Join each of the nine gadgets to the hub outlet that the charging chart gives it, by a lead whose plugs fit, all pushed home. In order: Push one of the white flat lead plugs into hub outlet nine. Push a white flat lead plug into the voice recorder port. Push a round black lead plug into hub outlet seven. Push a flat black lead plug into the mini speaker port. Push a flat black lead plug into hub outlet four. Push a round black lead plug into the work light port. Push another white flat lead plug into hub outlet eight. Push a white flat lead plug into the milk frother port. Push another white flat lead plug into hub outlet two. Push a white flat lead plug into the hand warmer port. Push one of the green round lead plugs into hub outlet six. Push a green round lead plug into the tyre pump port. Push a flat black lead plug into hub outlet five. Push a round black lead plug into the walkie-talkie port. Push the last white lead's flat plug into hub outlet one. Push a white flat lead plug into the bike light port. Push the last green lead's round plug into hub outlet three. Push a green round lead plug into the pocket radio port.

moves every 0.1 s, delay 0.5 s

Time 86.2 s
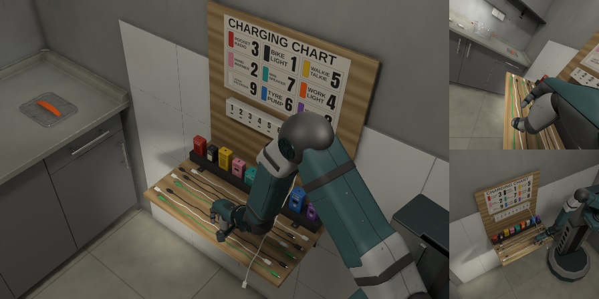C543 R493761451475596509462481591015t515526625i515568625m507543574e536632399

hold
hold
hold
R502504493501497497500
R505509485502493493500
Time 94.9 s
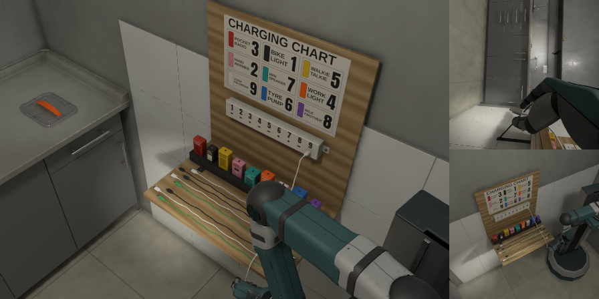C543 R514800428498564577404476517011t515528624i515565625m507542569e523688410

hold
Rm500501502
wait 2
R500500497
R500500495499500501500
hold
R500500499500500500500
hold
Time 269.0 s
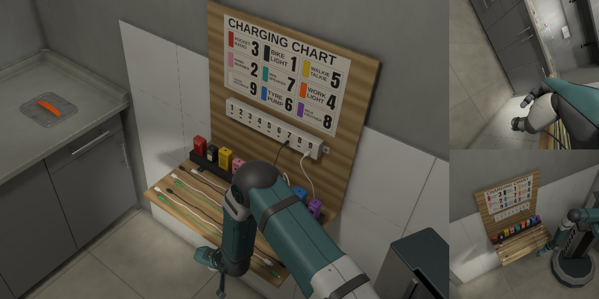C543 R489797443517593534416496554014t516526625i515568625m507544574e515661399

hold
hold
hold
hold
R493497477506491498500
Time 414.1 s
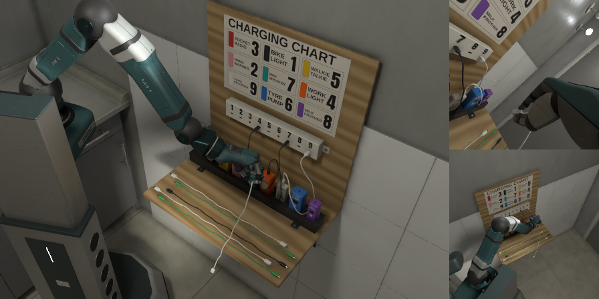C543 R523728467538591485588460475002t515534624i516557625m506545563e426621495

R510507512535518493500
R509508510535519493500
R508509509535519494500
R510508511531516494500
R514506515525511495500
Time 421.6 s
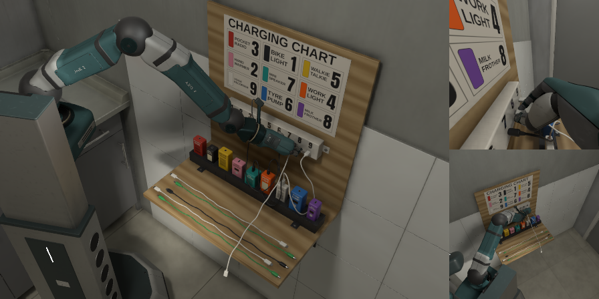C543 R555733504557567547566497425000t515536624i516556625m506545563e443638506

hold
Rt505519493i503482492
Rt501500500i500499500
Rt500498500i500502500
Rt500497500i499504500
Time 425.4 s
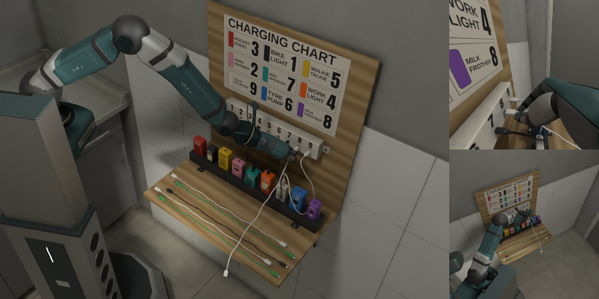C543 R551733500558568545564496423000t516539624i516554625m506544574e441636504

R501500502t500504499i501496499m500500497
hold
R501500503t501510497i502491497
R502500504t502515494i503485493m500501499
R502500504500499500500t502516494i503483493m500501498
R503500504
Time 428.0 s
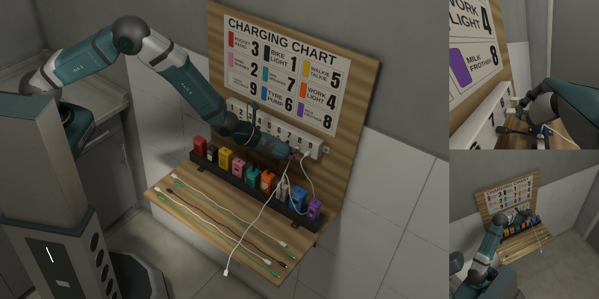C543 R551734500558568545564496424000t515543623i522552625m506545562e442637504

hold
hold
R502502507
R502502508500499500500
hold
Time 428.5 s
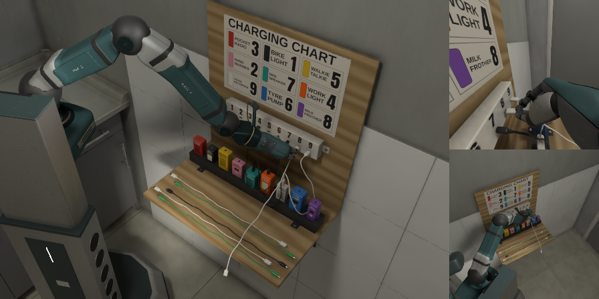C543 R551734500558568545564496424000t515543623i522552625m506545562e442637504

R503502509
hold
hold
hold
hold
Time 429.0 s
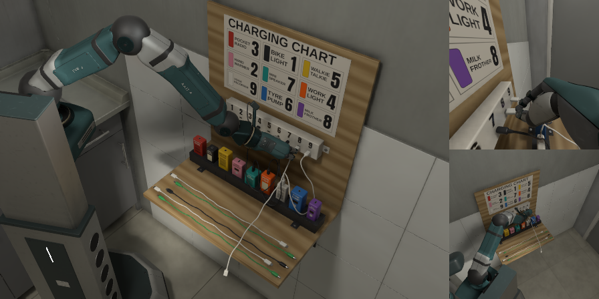C543 R551734500558568545564496424000t515543623i522552625m506545562e442637504

hold
hold
hold
R502502508
hold
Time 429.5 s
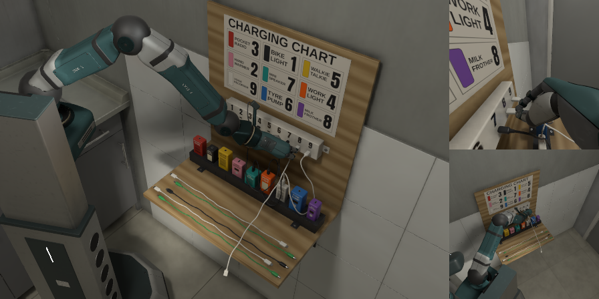C543 R551734501558567545564496424000t515543623i522552625m506545562e442637504

R503503509
hold
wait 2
R503502508
hold
Rt502509496i497488494m500499501
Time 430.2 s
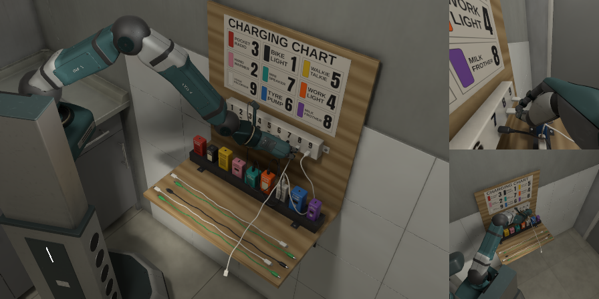C543 R551734501558567546564496424000t515543623i522552625m506545562e442637504

R502502507t501498500i496498498m500499505
R501502505t501487501i495511500m500497508
R500501501t503484502i497514501m500500507
R499500498t501484502i497516501m500500506
R499500495500501500500t500492501i497513501m500500502
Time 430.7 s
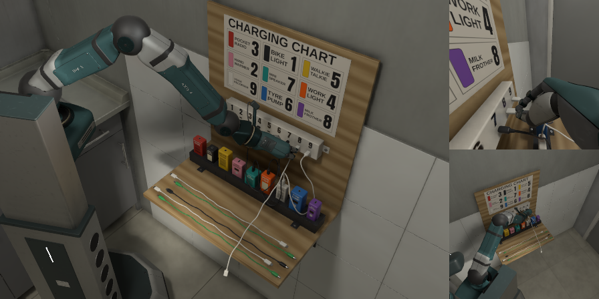C543 R551734501558567546564496424000t515543623i522552625m506545562e442637504

R497498495t500498500i499503500m500500502
R495495496i500499500m500500502
R493492495499500500500i500497500
R490490493
R483490490496499501500
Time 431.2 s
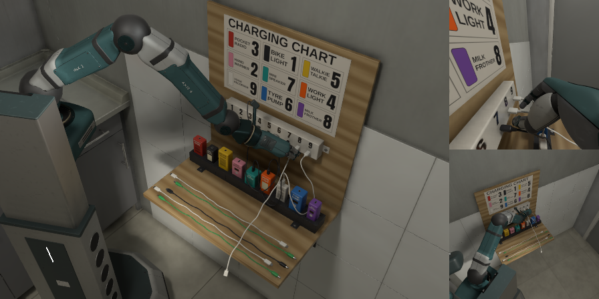C543 R551733501558568545565496424014t515527625i516567626m507544572e442637505

R474492487491497503500
R463501485483493505500
R454513485476488507500
R449521485473486509500
R448524485472485510500
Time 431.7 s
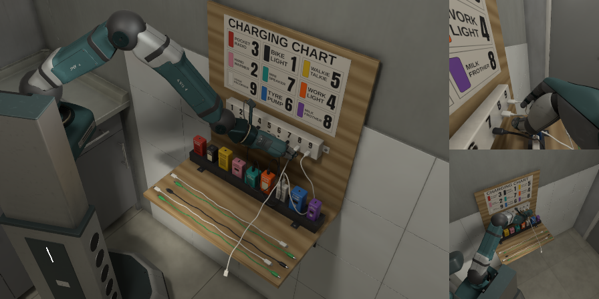C543 R548730498559568543564494423015t515526624i515568626m507543574e439633504

R454521487475486509500
R465517490481489507500
R479511494488493505500
R491505497
R498501499499499501500
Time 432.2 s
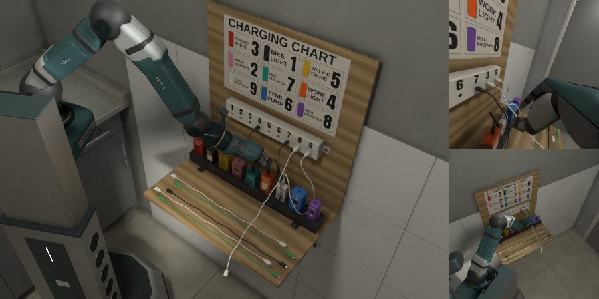C543 R524735489544587523578476442014t515526624i515568626m507543574e431624501

hold
R500500500500500500500
B499500501
B496500504
R500500500 B492500508
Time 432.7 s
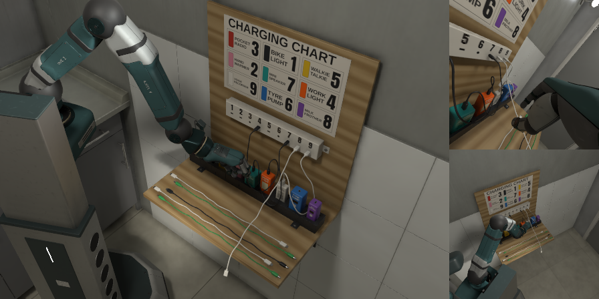C543 R511742484533594506587472460014t515526624i515568626m507543574e429622499

B488500513
B484500518
B480500522
R500500500 B476499526
B472499530
R500500500 B468499533
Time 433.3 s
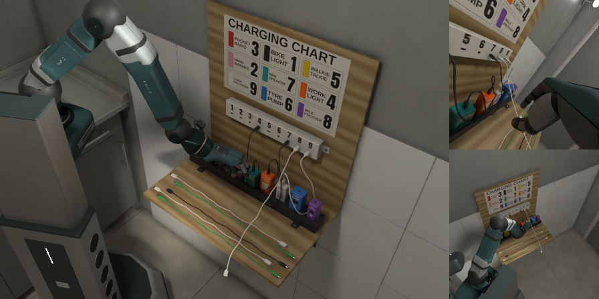C543 R511742485533594506588472461014t515526624i515568626m507543574e428622498

B464499536
R500500500 B461499541
B458498545
B455498549
R500500501 B451498552
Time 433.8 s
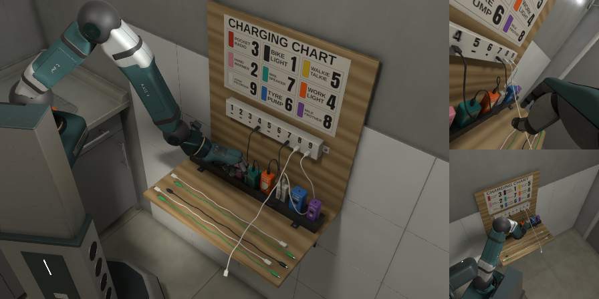C543 R510742486533594509591472469014t515526624i515568626m507543574e426622492

B448497555
B445497559
B442497560
B439496563
B436496567
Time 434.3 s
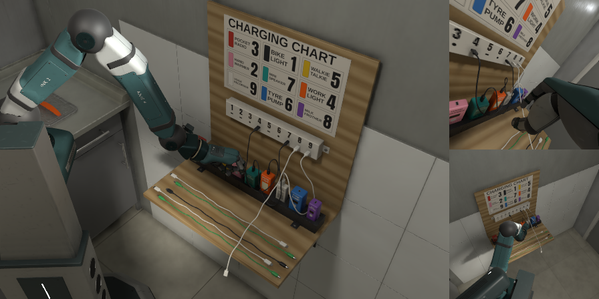C543 R507742488531594514595472484014t515526624i515568626m507543574e424622480

R500500500 B435496568
R500500500500500500500 B433496570
B431495573
B429495575
B428495576
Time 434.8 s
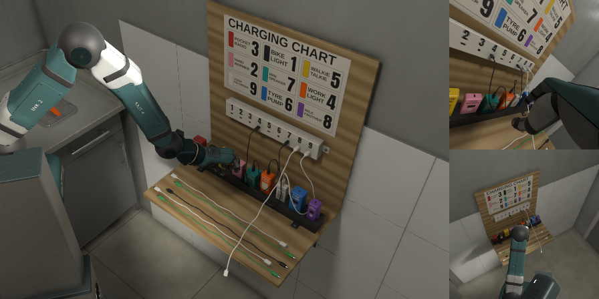C543 R502742489527594521596472505014t515526624i515568626m507543574e423622463

B426494578
B425494579
B424494578
B423494579
B423494580
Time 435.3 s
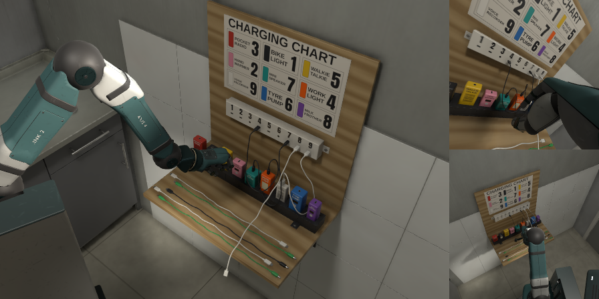C543 R497742489520594527591472530014t515526624i515568626m507543574e427622443

B423494580
B423494581
B423493581
B423493580
B424494578
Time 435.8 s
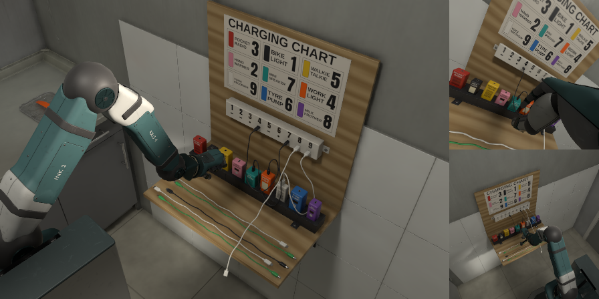C543 R491742487511594532578472556014t515526624i515568626m507543574e438622423

B425494577
B426494578
B427494576
B428494574
B430494571
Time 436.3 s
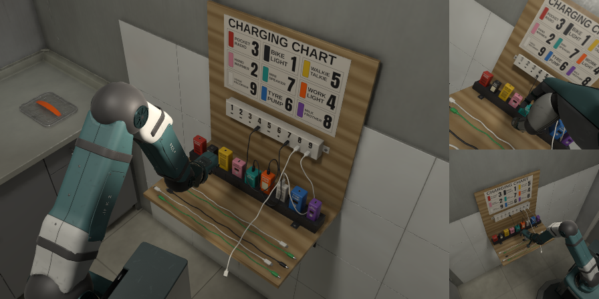C543 R486742484501594534557472577014t515526624i515568626m507543574e455622407

B432495568
B434495565
B436496564
B439496561
B441496559
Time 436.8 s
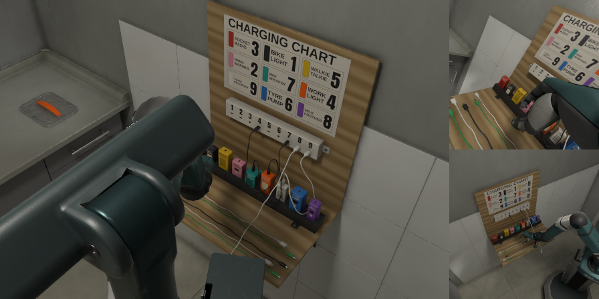C543 R482742479491594533532472590014t515526624i515568626m507543574e475622397

B444497556
B447497551
B450497549
B452498546
B456498542
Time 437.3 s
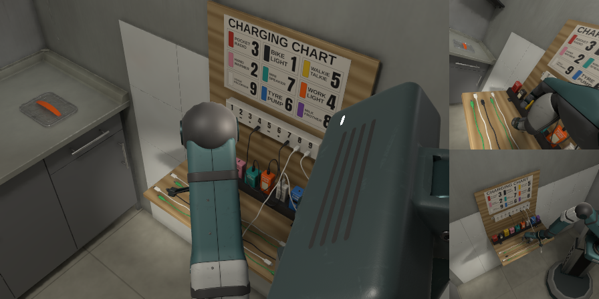C543 R480742475483594529508472596014t515526624i515568626m507543574e494622393

R500500501 B459498540
B463499536
R500500500 B466499530
B470499528
B474500525
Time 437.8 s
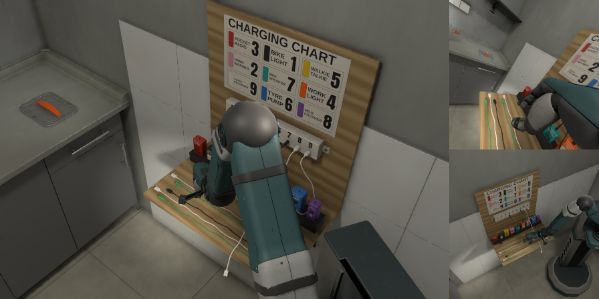C543 R479742471477594525488472595014t515526624i515568626m507543574e511622394

B478500519
B482500517
R500500500 B486500515
B490500511
B493500508
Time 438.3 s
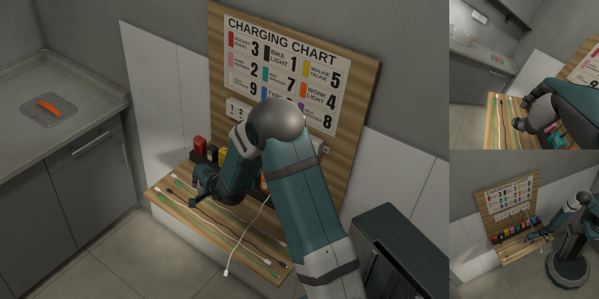C543 R479742468474594522474472592014t515526624i515568626m507543574e521622396

hold
hold
hold
R501508493501497497500 B500500500
R504517486502494493500
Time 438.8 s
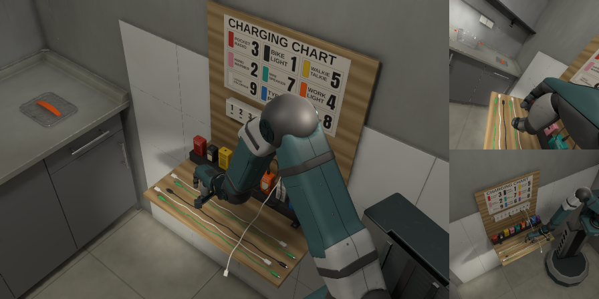C543 R481742468473594520469472591014t515526624i515568626m507543574e527622398

R506527478503490489500
R507534472504487486500
R508539468504485484500
R508539468504484484500
R508539468504484485500
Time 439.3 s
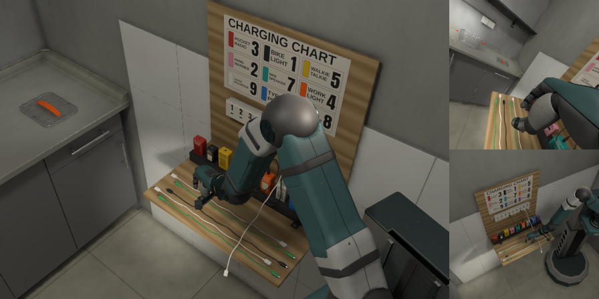C543 R481743467474594520466472590014t515526624i515568626m507543574e527623399

R508539468504484485500
R508539468505483485500
R508538468505483486500
R506531473503486489500
R504522481502490492500
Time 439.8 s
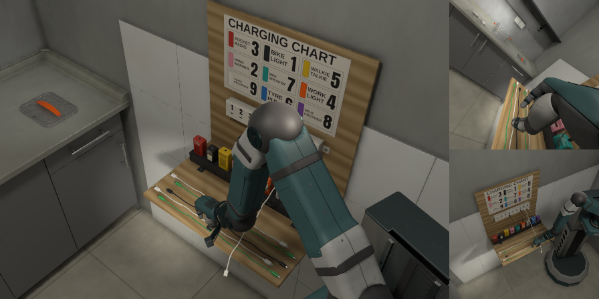C543 R486761453493597523440478577014t515526624i515568626m507543574e521630403

R502512490501495496500
hold
R500500499500500500500
hold
R500501500
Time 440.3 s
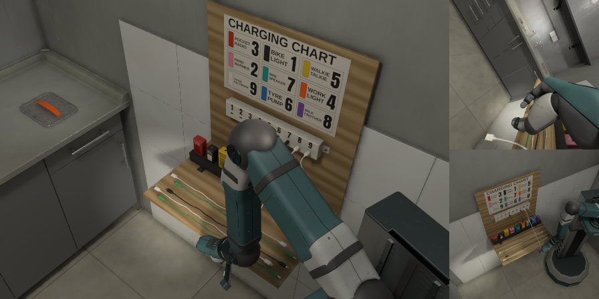C543 R491780437510594531416491554014t515526624i515568626m507543574e512644408

R501506499502499500500
R504513498504497500500
R506521496507496499500
R508528495508495499500
R509531494509495499500
R509530495510496499500
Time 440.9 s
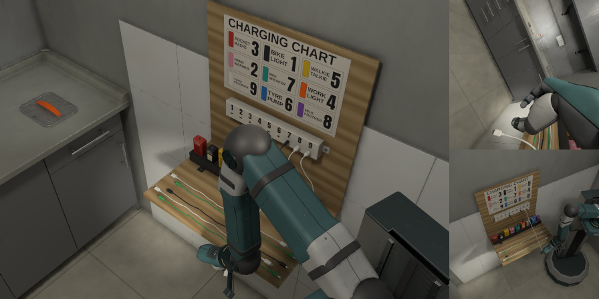C543 R491784434512594533413493550014t515526624i515568626m507543574e511647408

R509524501508497499500
R509516508506499498500
R508508513504500498500
R507504513503501498500
R507501509502501498500
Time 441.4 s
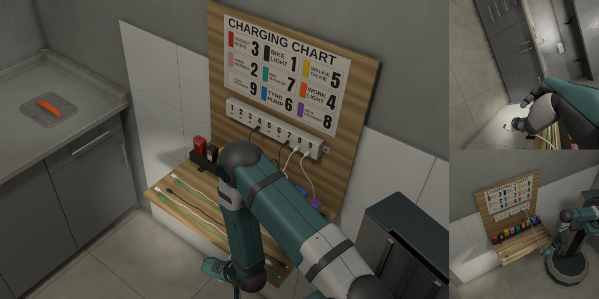C543 R495795433510589545410489542014t515526624i515568626m507543574e507663413

R508501504501501498500
R507501501
R505501499
R503500499
hold
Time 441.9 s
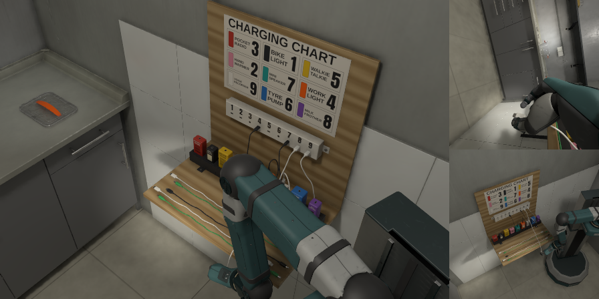C543 R499803437512583554409488539014t515526624i515568626m507543574e509674417

hold
hold
hold
hold
hold
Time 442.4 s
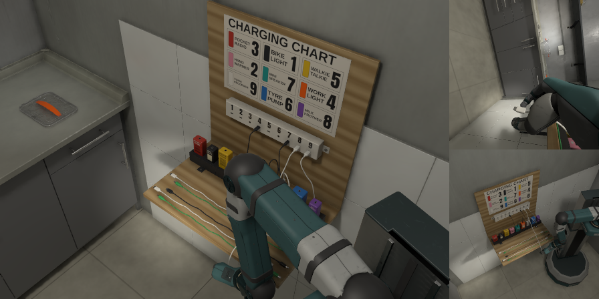C543 R502803438514583555409489540014t515526624i515568626m507543574e511675418

R499499501498501501500
R497497503495503502500
R496496503494504502500
R496495503494504503500
R498497501496503502500
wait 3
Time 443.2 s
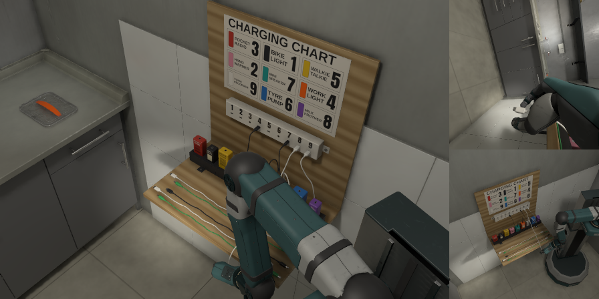C543 R502803438514584552410489542014t515526624i515568626m507543574e511673418

Rt500504500i501494500
hold
Rt500504500i501494500
Rt499504500i500494500
Rt499504500i500494500
Rt500504500i501494500
